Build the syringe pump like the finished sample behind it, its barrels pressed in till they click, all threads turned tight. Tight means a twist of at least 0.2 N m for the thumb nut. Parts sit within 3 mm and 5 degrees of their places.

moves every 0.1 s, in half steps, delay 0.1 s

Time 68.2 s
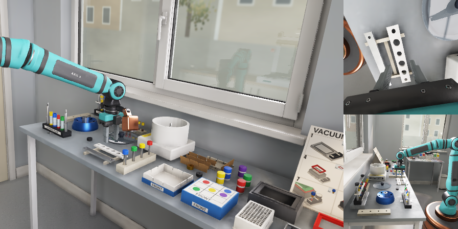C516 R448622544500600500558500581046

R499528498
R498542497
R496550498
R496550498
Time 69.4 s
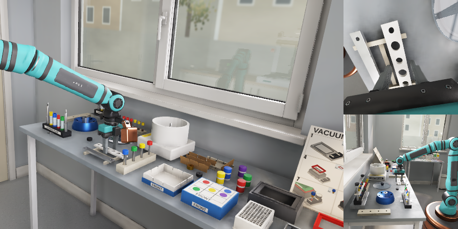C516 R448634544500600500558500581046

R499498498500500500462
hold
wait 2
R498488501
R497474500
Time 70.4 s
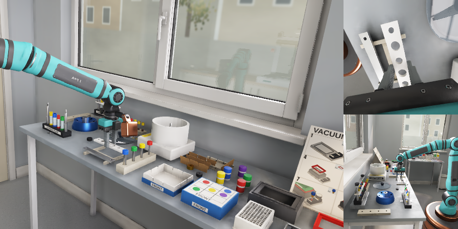C516 R447626544500600500558500581032

R443382533500474500500
R430394542500448500500
R423416546500426500500
R421436547500416500500
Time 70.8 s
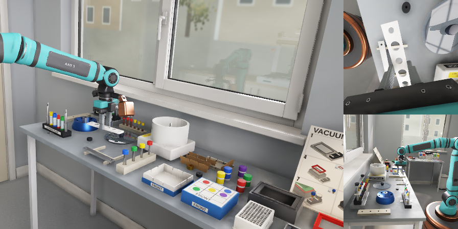C516 R438608550500600500542500591032

R423454546501412502500
R425466544500410502500
R429474543500410502500
R431480541502408500500
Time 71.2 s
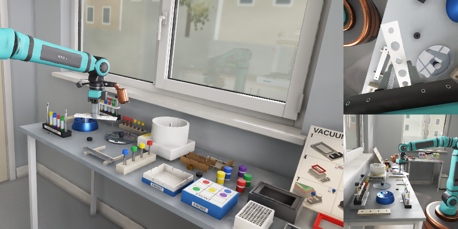C516 R426600558500600499492501600032

R434486539502408500500
R435490537502408501500
R435492537500410500500
R436494538500410500500
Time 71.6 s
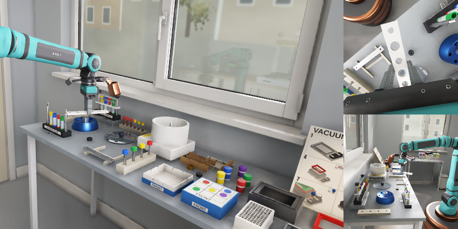C516 R415598565501600500442500581032

R435496538502410501500
R436496537501410501500
R436496538501410502500
R436496538500410500500
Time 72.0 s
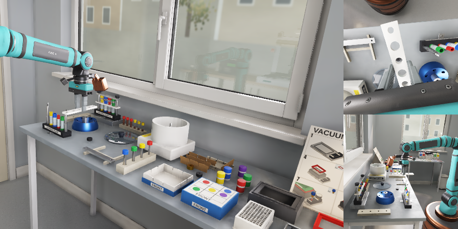C516 R404597572501600500409501540032

R435498538501408502500
R433498539500408502500
R431500542500410502500
R427500544500410500500
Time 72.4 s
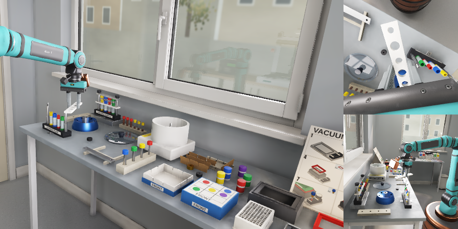C516 R393597579500600500401500487032

R424498546500410500500
R418498549500410500500
R414498551499416502500
R412500552499426502500
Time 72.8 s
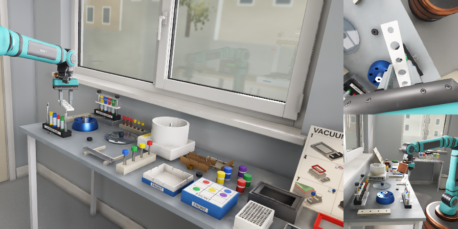C516 R380598587501600500421501439032

R421502548500450503500
R435504538501472501500
R460510524
R480514510
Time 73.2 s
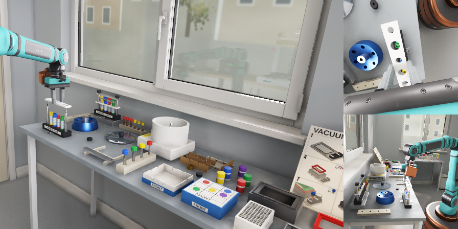C516 R367598595500600500441500419032

R494510502
hold
hold
hold
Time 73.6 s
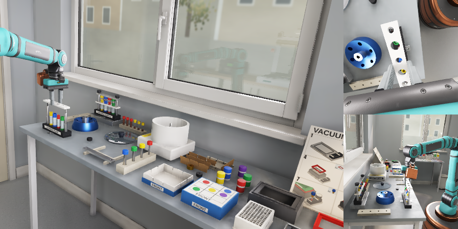C516 R366600596500600500442500419032

hold
hold
R502498496
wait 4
R500500497
R500504497
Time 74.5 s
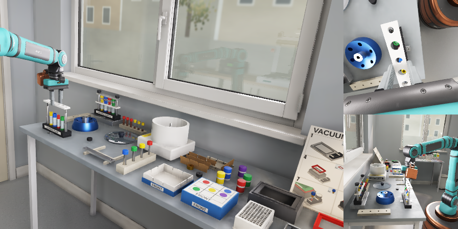C516 R366601596500600500442500419032

R502508499
R502510499
R502512499
R500512497
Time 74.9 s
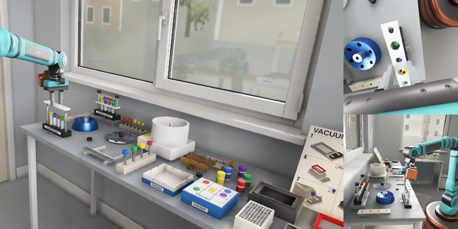C516 R366602596500600500442500419032

R500512497
R500512497
R500512497
R500510497
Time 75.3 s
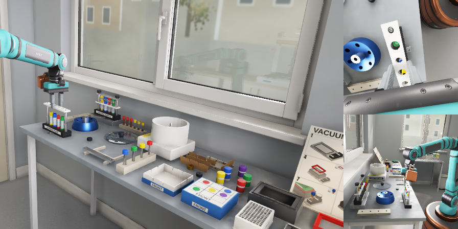C516 R366605596500600500442500419032

R500506500
R500502500
R499502498
hold
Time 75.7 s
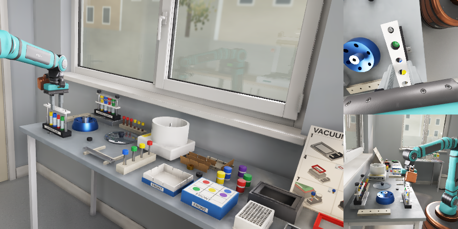C516 R366606596500600500442500419032

R499500496
R502500496
hold
R502500499
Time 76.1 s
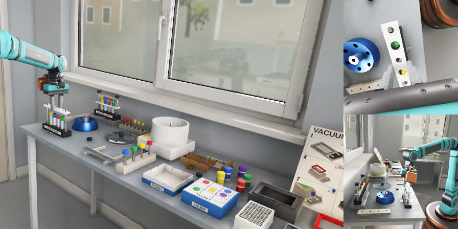C516 R366607595500600500442500419032

R500500500
R500504500
R499508498
R500512497
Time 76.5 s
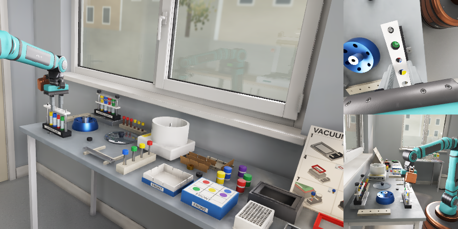C516 R366608596500600500442500419032

R500512497
R500512497
R500512497
R500512497
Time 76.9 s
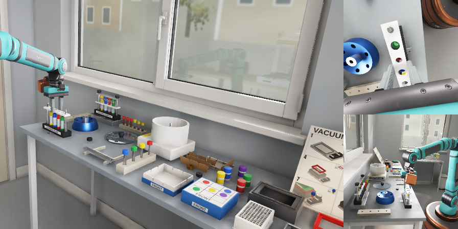C516 R366610596500600500442500419032

R500512497
R500508497
R500506500
hold
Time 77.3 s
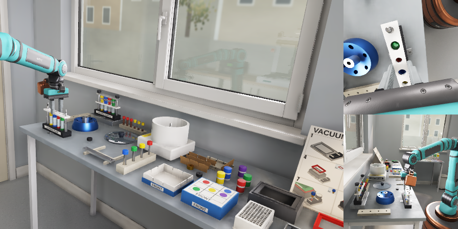C516 R366612596500600500442500419032

R499502498
hold
R499500496
R502500496
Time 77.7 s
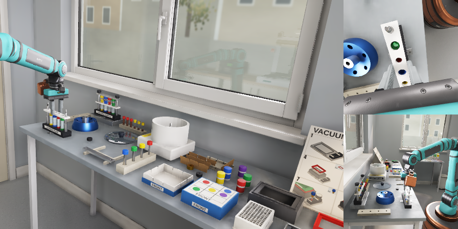C516 R366613596500600500442500419032

hold
R502500499
R500502500
R500506500
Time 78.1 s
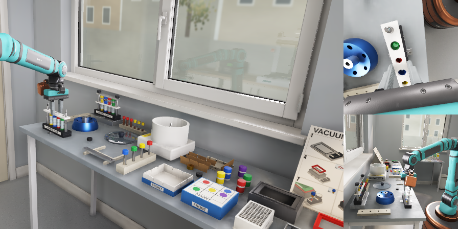C516 R366614596500600500442500419032

R500508500
R500510497
R500512497
R500512497
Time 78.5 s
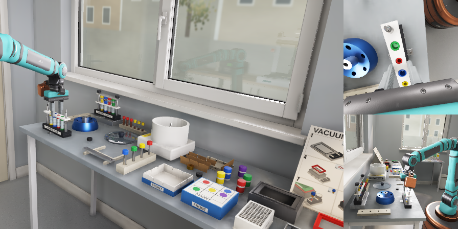C516 R366615596500600500442500419032

R500512497
R500512497
R500512497
R500512497
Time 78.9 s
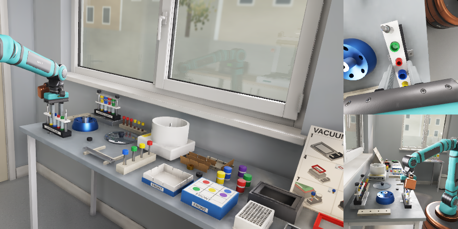C516 R366618596500600500442500419032

R500508497
hold
hold
R500500497500500500512
hold
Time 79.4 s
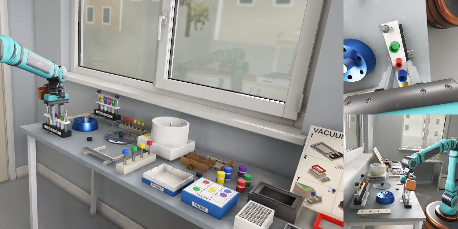C516 R366619596500600500442500419032

hold
hold
R499494498
R499484498
